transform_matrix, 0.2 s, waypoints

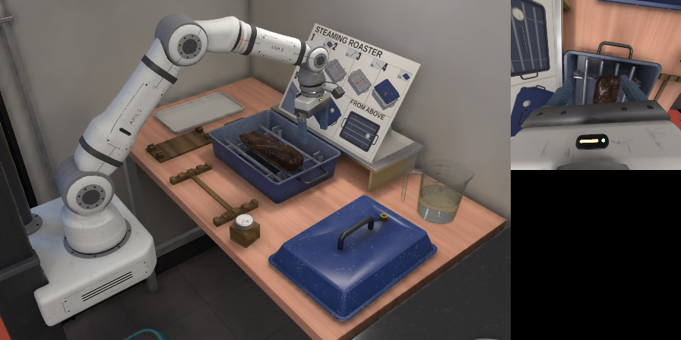R 686 -106 1029, 3 -8 -100, -97 -23 -1, 90. Base. Camera -194 -1014 1781, 49 66 -57, 80 -60 -2
matrix: 0.227 -0.974 0.026 0.686 -0.970 -0.228 -0.082 -0.106 0.086 -0.006 -0.996 1.029; gripper: 0.090
base: 0.000 0.000 0.000

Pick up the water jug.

matrix: 0.308 -0.950 0.049 0.704 -0.941 -0.312 -0.132 -0.155 0.141 -0.006 -0.990 1.039; gripper: 0.083
